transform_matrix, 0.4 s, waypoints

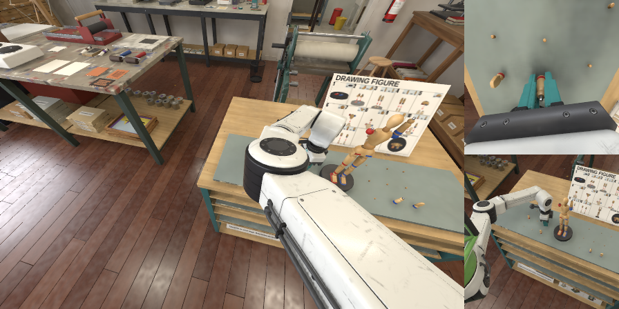R 883 -103 872, 0 0 -100, 100 0 0, 15. Base. Camera 518 194 1421, 62 -1 -79, -1 -100 0
matrix: -0.003 1.000 0.000 0.883 1.000 0.003 0.001 -0.103 0.001 0.000 -1.000 0.872; gripper: 0.015
base: 0.000 0.000 0.000

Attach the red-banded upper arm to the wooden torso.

matrix: 0.128 0.992 0.001 0.868 0.992 -0.128 -0.003 -0.126 -0.003 0.001 -1.000 1.031; gripper: 0.000
